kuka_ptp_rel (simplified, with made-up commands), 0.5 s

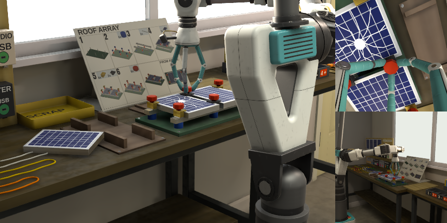R joints 117 53 -109 89 -79 86 -93, 585 -267 71, 0 0 -100, 60 -80 0, 24, tips 0 -19 198, 15 10 199, -16 10 198. Torso joints 252. Base. Camera -681 981 525, 71 -65 -29, -68 -74 0

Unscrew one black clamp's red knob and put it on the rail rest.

PTP_REL {A1 -1.49, A2 0.37, A3 2.10, A4 -0.10, A5 -0.79, A6 0.83, A7 -54.15}
GRIP(9.8)
SET_thumb({thumb_x 0.0, thumb_y -17.5, thumb_z 6.7})
SET_index({index_x 20.8, index_y 14.2, index_z 11.0})
SET_middle({middle_x -20.6, middle_y 12.4, middle_z 10.0})
